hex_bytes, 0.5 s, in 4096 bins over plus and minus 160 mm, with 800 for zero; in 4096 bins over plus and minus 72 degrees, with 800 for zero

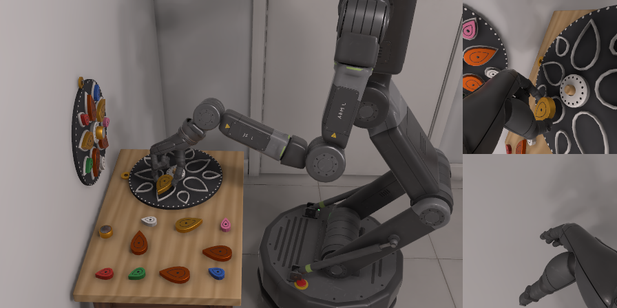R -152 374 1487, -80 19 -56, -59 -11 80, 96, tips 15 -12 123, 21 106 124, 4 106 125, -13 107 122, -28 104 102. L -175 884 1043, -13 91 -40, 95 0 -32, 21, tips 15 -21 124, 15 -69 126, 6 -45 62, -10 -42 56, -22 -42 51. Base. Camera 1685, 0 61 79, 100 0 0

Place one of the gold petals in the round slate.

8008008008008008000008008008008008008008008008008008008008008008008518188C07FA8017F4EF3800800800800800800800800800800800800800800800800800800
